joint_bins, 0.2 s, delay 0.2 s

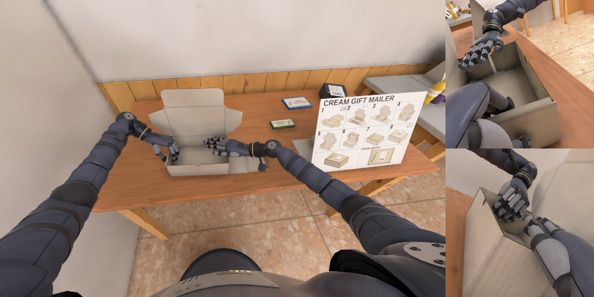R joints 29 34 -44 85 109 -42 -62, 524 -53 794, 7 57 -82, 40 74 55, 27, tips 50 106 74, 26 143 97, 4 154 102, -18 144 97, -40 123 85. L joints 51 23 -36 51 93 -102 -68, 524 163 821, -42 -16 -89, 3 98 -19, 3, tips 15 -38 122, 20 -56 124, 4 -56 123, -12 -57 121, -28 -59 109. Torso joints 663. Base. Head -7 51. Camera 120 -10 1370, 63 -7 -77, -12 -99 0

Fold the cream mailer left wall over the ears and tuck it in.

128 128 128 128 128 128 128 77 128 128 128 128 128 128 128 128 128 128 128 128 128 131 124 128 128 128 128 128 128 128 0 128 126 126 128 128 128 128 127 129 128 128 128 128 128 128 128 128 128 128 128 128
